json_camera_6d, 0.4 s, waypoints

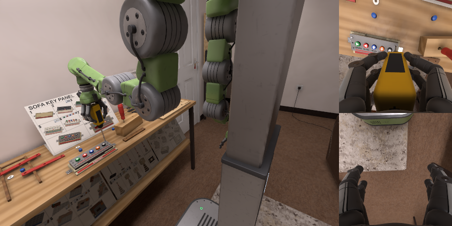R 435 252 1064, 10 90 43, -77 -20 60, 126, tips 18 -74 147, 18 74 147, -18 74 147, -18 -74 147. L -375 26 790, 10 90 42, 48 -42 77, 32, tips 19 24 146, 18 -24 146, -18 -26 146, -18 26 145. Base. Camera 1330, -9 -90 -43
{"right": {"position": [0.435, 0.252, 1.064], "rotation": [-0.629, 0.388, -0.673, -0.771, -0.205, 0.603], "gripper": 0.126, "thumb": [0.018, -0.074, 0.147], "index": [0.018, 0.074, 0.147], "middle": [-0.018, 0.074, 0.147], "ring": [-0.018, -0.074, 0.147]}, "left": {"position": [-0.375, 0.026, 0.790], "rotation": [-0.873, -0.125, 0.471, 0.477, -0.416, 0.774], "gripper": 0.032, "thumb": [0.019, 0.024, 0.146], "index": [0.018, -0.024, 0.146], "middle": [-0.018, -0.026, 0.146], "ring": [-0.018, 0.026, 0.145]}, "base": [0.000, 0.000, 0.000]}

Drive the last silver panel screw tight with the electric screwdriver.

{"right": {"position": [0.434, 0.252, 1.064], "rotation": [-0.629, 0.389, -0.673, -0.771, -0.204, 0.603], "gripper": 0.126, "thumb": [0.018, -0.074, 0.147], "index": [0.018, 0.074, 0.147], "middle": [-0.018, 0.074, 0.147], "ring": [-0.018, -0.074, 0.147]}, "left": {"position": [-0.374, 0.032, 0.793], "rotation": [-0.873, -0.123, 0.473, 0.478, -0.415, 0.774], "gripper": 0.017, "thumb": [0.017, -0.001, 0.136], "index": [0.021, 0.011, 0.130], "middle": [-0.015, 0.012, 0.128], "ring": [-0.015, -0.012, 0.128]}, "base": [0.000, 0.000, 0.000]}
